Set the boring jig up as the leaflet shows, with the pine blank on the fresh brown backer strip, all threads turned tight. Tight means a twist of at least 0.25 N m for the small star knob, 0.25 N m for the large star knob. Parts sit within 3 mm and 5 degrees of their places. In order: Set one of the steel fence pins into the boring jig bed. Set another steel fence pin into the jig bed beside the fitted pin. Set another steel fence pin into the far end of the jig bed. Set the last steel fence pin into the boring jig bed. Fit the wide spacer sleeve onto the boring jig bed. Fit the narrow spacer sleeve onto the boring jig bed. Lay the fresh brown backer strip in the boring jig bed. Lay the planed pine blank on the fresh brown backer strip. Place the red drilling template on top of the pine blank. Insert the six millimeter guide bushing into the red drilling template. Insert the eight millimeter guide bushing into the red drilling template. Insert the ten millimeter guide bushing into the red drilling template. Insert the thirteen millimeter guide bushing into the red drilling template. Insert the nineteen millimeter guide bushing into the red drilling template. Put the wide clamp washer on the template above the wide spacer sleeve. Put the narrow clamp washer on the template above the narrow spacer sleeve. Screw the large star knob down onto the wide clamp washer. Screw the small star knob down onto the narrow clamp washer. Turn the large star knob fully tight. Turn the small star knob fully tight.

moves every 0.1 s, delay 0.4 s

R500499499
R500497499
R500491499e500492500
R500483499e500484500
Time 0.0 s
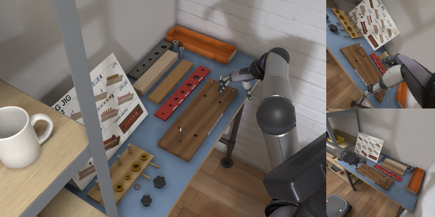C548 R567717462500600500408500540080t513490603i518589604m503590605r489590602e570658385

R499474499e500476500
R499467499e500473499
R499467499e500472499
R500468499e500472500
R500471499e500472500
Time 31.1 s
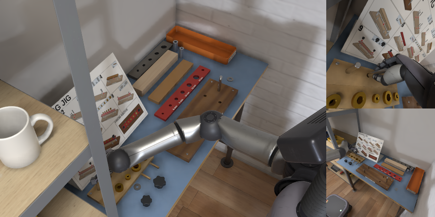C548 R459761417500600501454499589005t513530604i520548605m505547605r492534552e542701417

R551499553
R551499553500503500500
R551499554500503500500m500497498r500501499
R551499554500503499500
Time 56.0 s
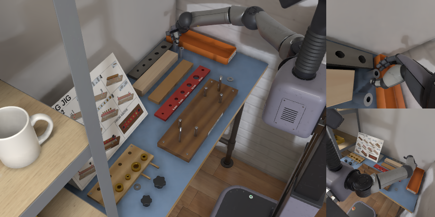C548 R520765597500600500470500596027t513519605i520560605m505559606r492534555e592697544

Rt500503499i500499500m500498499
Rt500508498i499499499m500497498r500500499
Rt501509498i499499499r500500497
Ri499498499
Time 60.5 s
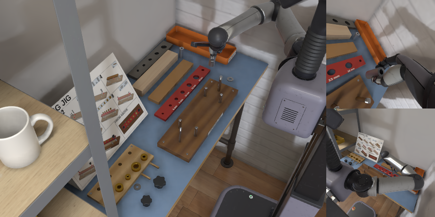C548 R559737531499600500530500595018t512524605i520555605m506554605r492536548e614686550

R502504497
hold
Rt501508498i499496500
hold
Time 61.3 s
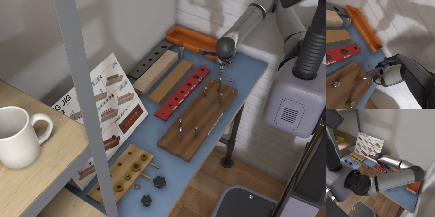C548 R565740522500600500539500592018t512524605i520555606m506554605r492536548e610679548

Re497489497
R500501498
R500501499e499491497
R500502499e499492498
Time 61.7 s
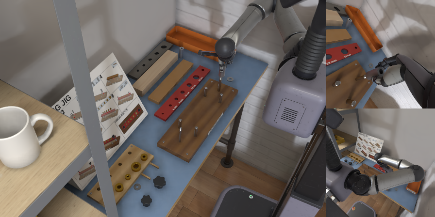C548 R565740521500600500539500592018t513524605i520555606m506554605r492536548e609678548

Re498492497
R500504499
R500505499e498493498
Re498496498
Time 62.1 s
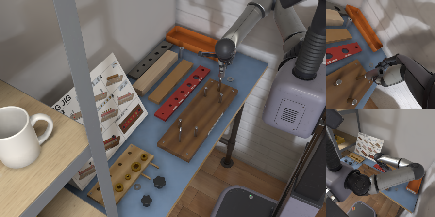C548 R565741521500600500539500592018t513524605i520555606m506554605r492536548e608675547

hold
hold
hold
R500510499e496498499
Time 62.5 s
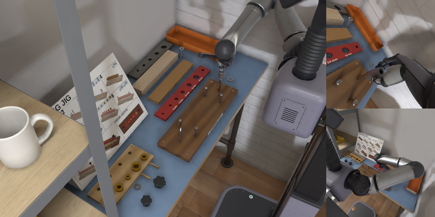C548 R565742521500600500539500592018t513524605i520555606m506554605r492536548e607674546

R500521499e490497497
R500531499
R500534499
R500535499
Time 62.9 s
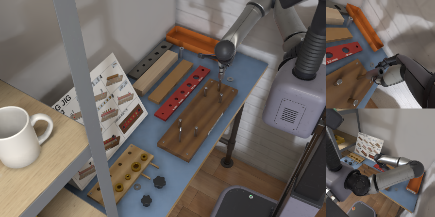C548 R565743521500600500539500592018t513524605i520555606m506554605r492536548e607673546

R500534499
R500529499
R500522499
R500513499
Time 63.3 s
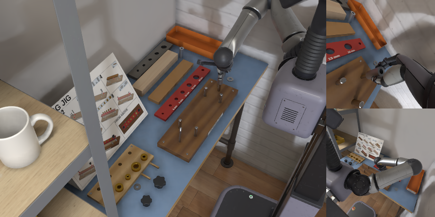C548 R565754521500600500539500592018t513524605i520555606m506554605r492536548e602675545

hold
hold
hold
hold
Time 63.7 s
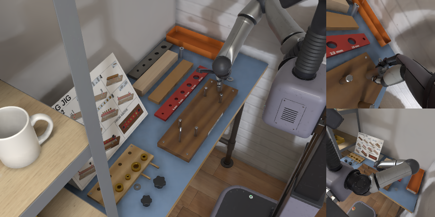C548 R565762521500600500539500592018t513524605i520555606m506554605r492536548e598679545

Rt501504499i500498499m500498500
Rt501500500i500499500m500499500
Rt500498500i500502500m500501500
R500497499t500497500i500503500m500503500
R500487499t500497500i500504500m500504500
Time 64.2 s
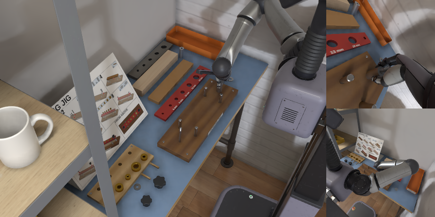C548 R565763521500600500539500592018t513524605i520555606m506554606r492536548e598679545

R499474499t500501500i499500500m500500499
R497458503500499500500t500495500i500505500m500506500r500499503
R494450509500498500500i500504500m500505500r500498505
R484461525500494500500r500498506e525477500
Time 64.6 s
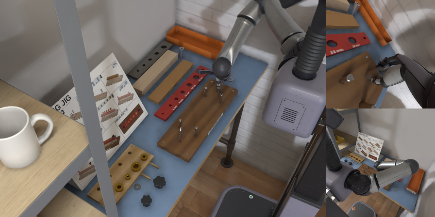C548 R565762521500600500539500592024t513521605i520558606m506557606r492536548e599678545

R474480540500490500500
R466497552500487500500
R463507558501486500500i500499500r500500501
R463510559501485500500r500500501
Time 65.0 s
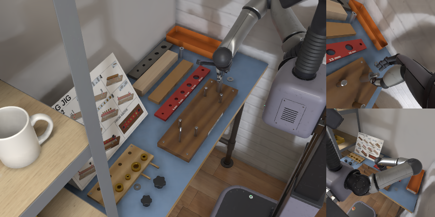C548 R563748524500600500537500593032t513517605i520562606m506562606r492534553e606672545

R463512560501485500500
R463512559501485500500
R463513559501485500500
R463513559501485501500
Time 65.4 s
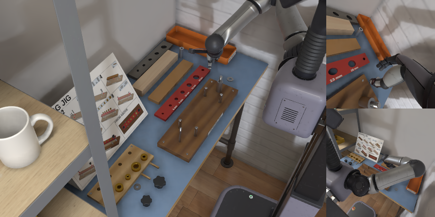C548 R552749542500600499523501597033t513516605i520562606m506562606r492534555e609671546

R463513559501485501500
R463513559501485501500
R464513556501486500500
R470513546501488500500
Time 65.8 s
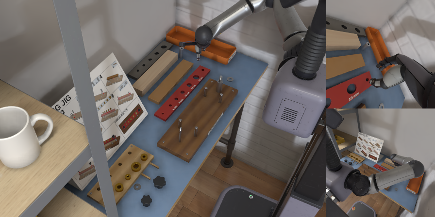C548 R541753561501600499507500600033t513516605i520562606m506562606r492534555e606674546

R478514533501491501500
R487510519
R494506508
hold
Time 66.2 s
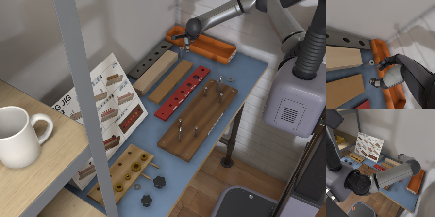C548 R530757580501600500492500600033t513516605i520562606m506562606r492534555e599679545

R500500499500500500500
hold
hold
hold
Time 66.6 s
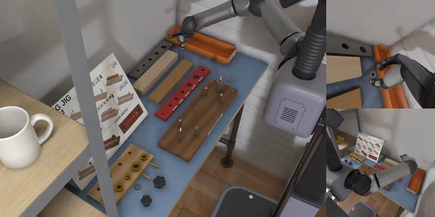C548 R526760585500600500487500599033t513516605i520562606m506562606r492534555e596682545

R501503499t500503500i500498500m499498500
R501508499
R501514499
R501518499t500505500i500494500m500496500
R500519499t500506500i500493500m500494500
R501518499t500506500i500493500
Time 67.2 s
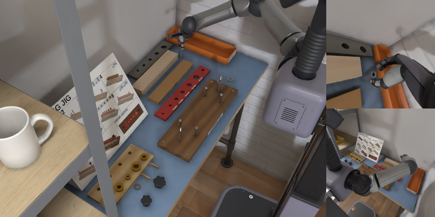C548 R527761585500600500487500599030t513518605i520560606m505561606r492534555e596682545

R500511499t500505500i500493500m500494500
Rt500505500i500493500m500494500
R500501498t500500499i500498499m500494499
Rt500506498i499497498m500499498
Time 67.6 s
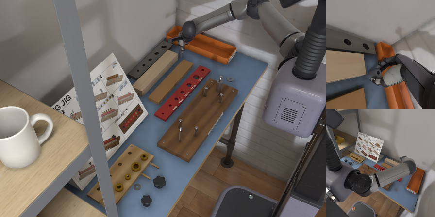C548 R527767585500600500487500599018t513524605i520554606m505555606r492534555e594685544

Rt501511497i499496498m500498498r500500498
Rm500499499
Rt501509498m500497499r500500497
Ri499495499
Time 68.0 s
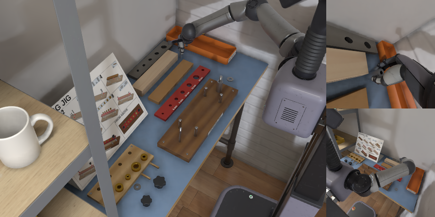C548 R527768585500600500487500599014t513524605i520550606m505551605r492534555e593686544

R500492499r500500498
R500478498e508493503
R500467488500497500500r500500498
R500462471500493500500
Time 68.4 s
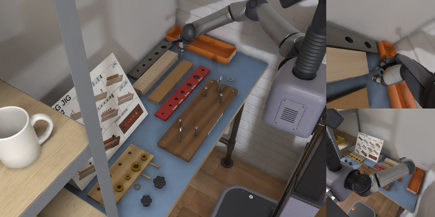C548 R527769585500600500487500599013t513526605i520551606m505553605r492534552e593686544

R499467452500488500500
R498475438500484500500r500501498
R498482430500481500500
R498486427500480500500
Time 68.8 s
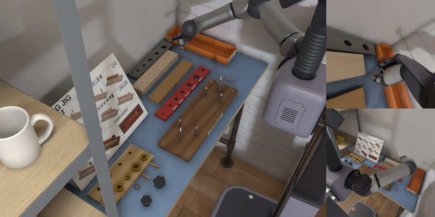C548 R527761582500600500485500599013t513526605i520551606m505553605r492534550e597682545

R499487426500480500500
R498488425500481500500
R498488424500481500500e495489495
R498488425500481500500
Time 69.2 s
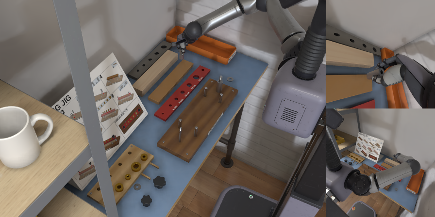C548 R525754562500600500466500594013t513526605i520551606m505553605r492535549e601675545

R498487425499480500500
R498487425499480500500
R498488424499480499500
R498488424500480499500
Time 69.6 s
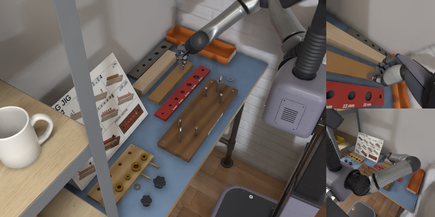C548 R524750538500600501447499585013t513526605i520551606m505553605r492535548e600671543

R498488425500480500500e473489480
R498488425500481500500e472490478
R498488425500481500500e471491476
R498488425500480500500
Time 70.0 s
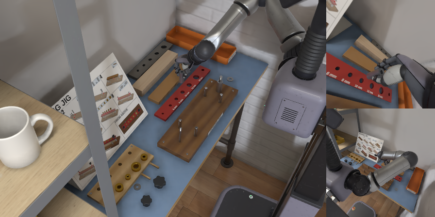C548 R523746514500600500429500571013t513526605i520551606m505553605r492535548e593667538

R498488425500480500500
R498488425499480500500
R498488425499480500500
R498488426499481500500
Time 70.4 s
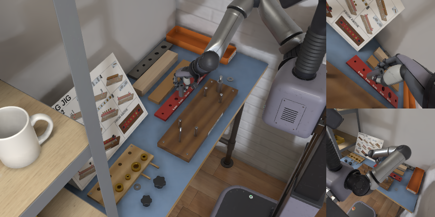C548 R522743490500600501416500554013t513526605i520551606m505553605r492535548e583663530

R498493434500483500500e475499465
R499500449500487500500
R500506467500491500500
hold
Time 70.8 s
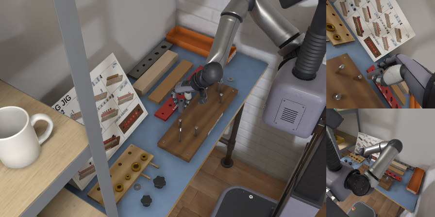C548 R521739466500600500406500534013t513526605i520551606m505553605r492535548e573660519

hold
hold
hold
hold
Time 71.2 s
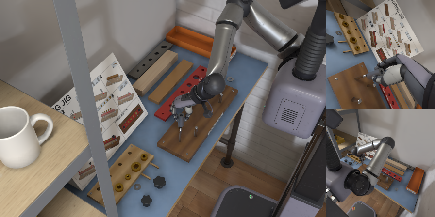C548 R521740453500600500403500522013t513526605i520551606m505553605r492535548e568662511

hold
hold
R500500500
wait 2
R500501499
R500502499
R500503499
R500504499
R501505499
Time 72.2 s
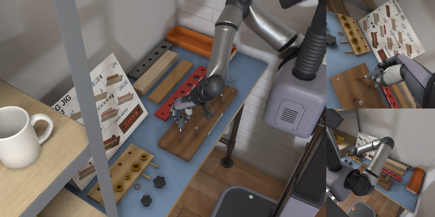C548 R520740453500600500402500522013t513526605i520551606m505553605r492535548e567662511

R501507499
hold
hold
hold
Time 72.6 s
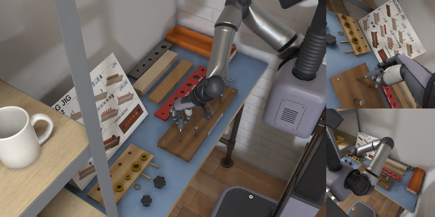C548 R520741452500600500402500522013t513526605i520551606m505553605r492535548e567663511

hold
R500510500
R500521500
R500531500
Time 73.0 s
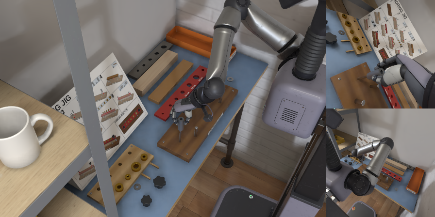C548 R521743452500600500402500522013t513526605i520551606m505553605r492535548e566663510

R500534499
R501535500
R501535500
R501530500
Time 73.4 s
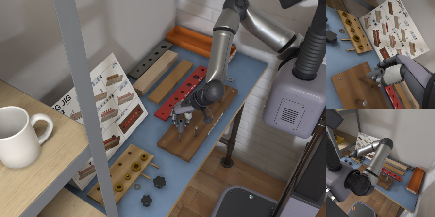C548 R521748452500600500402500522013t513526605i520551606m505553605r492535548e565666510

R501523499e493518498
hold
R500506500
hold
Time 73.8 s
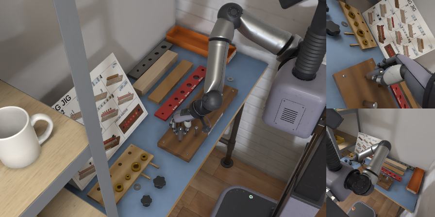C548 R521759453500600500402500522013t513526605i520551606m505553605r492535548e561672508

hold
hold
R500500500t501504499i499497499m500499500
Rt500501500i500500501m500500501
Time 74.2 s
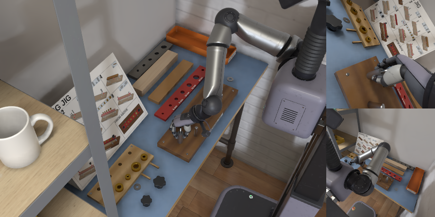C548 R521763453500600500402500522013t513526605i520550606m505553605r492535548e560675508

Rt500499500i500502500m500502500
R500498499t500497500i500503500m500503500
R500491499t500496500i500504499m500504499
R500483499t500492500i500510499m500508500r500500502
R501477500i500509499m500506500r500499504
R501477499t500496500r500499505
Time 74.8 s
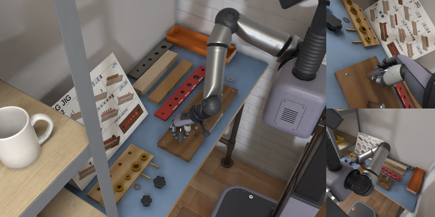C548 R521763453500600500402500522017t513524605i520553606m505555605r492535548e560675508

R501484499r500499504
Rr500500503
hold
hold
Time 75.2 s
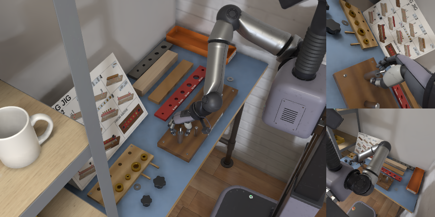C548 R521757453500600500402500522032t513517605i520562605m505562605r492534552e562671508

R500499500
hold
Rt500499500i499501501
Rt500494501i499507502m500505501r500499505
Rt500484501i499514501m500514501r499502522
Rt500478499i498521499m499521501r498524543
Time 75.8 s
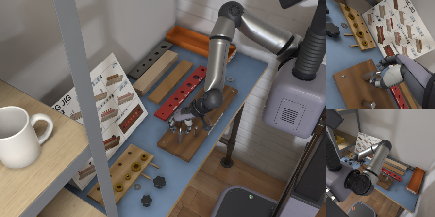C548 R521755453500600500402500522033t513516605i520563605m505562605r492534555e562670509

Rt500480497i498519497m498521499r498548541
Rm499514498r499548523
Rr500533504
Rr500517498
Rt500499500m500501500
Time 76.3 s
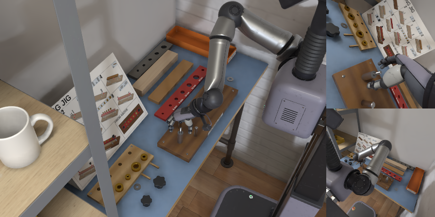C548 R521755453500600500402500522069t513498605i519582606m504579607r490544591e562670509

hold
R500500501t500509501i500497500m500495500r500496500
R499501509500501500500i500496500r500495500
R498502521500503500500i500498500m500495500
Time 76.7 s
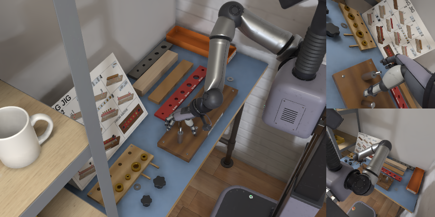C548 R521755453500600500402500522080t513490603i517586605m504589605r490588603e562670509

R497504537500505500500i500501499m500494500r500496500
R496506551500506500500i500503498r500496500
R496508562500507500500r500496500e524503539
R495508568500507500500t500503501i501507498
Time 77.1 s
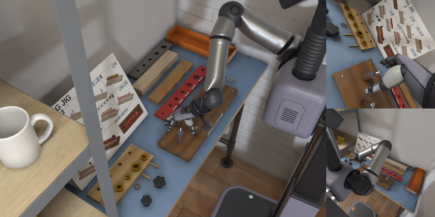C548 R520755454500600500403500522072t513497604i517580607m504585605r490586602e563670510

R495509571500508500500t500508501i500504499m500499500
R494509571500508500500t500500501i500499499m499500500
R494508571500509500500t500497500i500500499
R494508571500508500500i500500499e530505528
